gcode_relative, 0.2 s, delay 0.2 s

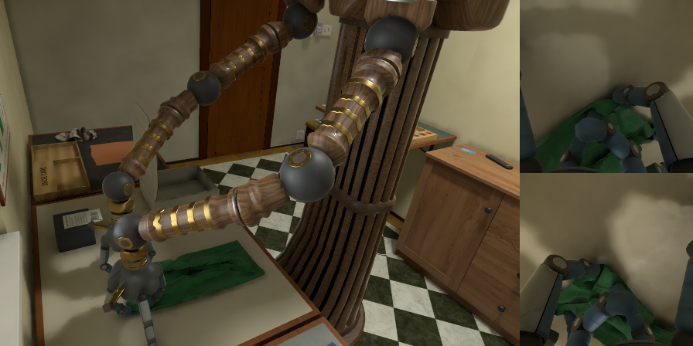R 749 118 780, -2 13 -99, -99 -14 1, 35, tips 0 -27 177, 146 0 157, -1 28 177, 26 0 113. L 741 253 778, 1 -13 -99, 99 14 0, 35, tips 0 27 177, 146 0 157, 0 -28 178, 26 0 113. Base. Camera 759 968 1568, -38 -80 -47, -92 38 9

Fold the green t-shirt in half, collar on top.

T1 G91 G1 X0.0 Y0.0 Z0.0 A0.0 B0.0 C0.0 S18.3
T1 M100 (thumb) 0.0 5.3 0.5
T1 M100 (middle) 0.0 -3.8 -0.3
T2 G91 G1 X0.0 Y0.0 Z0.0 A0.0 B0.0 C0.0 S36.7
